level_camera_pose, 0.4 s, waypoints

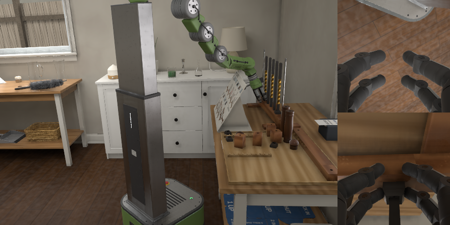R 583 569 1907, 40 92 -1, 3 0 100, 21, tips 18 -18 147, 18 18 146, -18 20 147, -18 -20 147. L -234 795 1955, -26 93 -24, -46 -34 -82, 20, tips 18 18 146, 18 -18 146, -18 -18 146, -18 18 146. Base. Camera 1402, -2 31 95, 100 5 0
R646642727540592499503500600021t500500500i500500500m500500500r500500500 L441699739474593476454466418020t500500500i500500500m500500500r500500500 B500500500

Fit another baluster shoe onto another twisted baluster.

R646644727540592499503499600021m500469486r500531486
